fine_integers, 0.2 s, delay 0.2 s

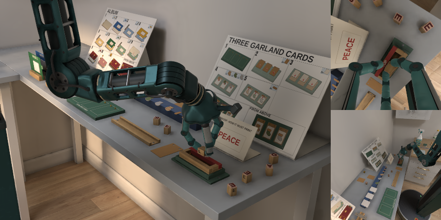R 402 -202 918, 23 3 -97, -96 -15 -23, 23, tips 0 -16 149, 19 11 151, -19 11 152. Base. Camera -149 -966 1406, 45 81 -38, 87 -49 0
40178,-20227,91846,-22468,19298,-2265,2323,0,-1613,14895,1919,1108,15145,-1858,1072,15168,0,0,0

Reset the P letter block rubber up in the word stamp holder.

40303,-20017,92275,-22466,19301,-2263,824,0,-1613,14918,1042,579,14768,-977,541,14780,0,0,0
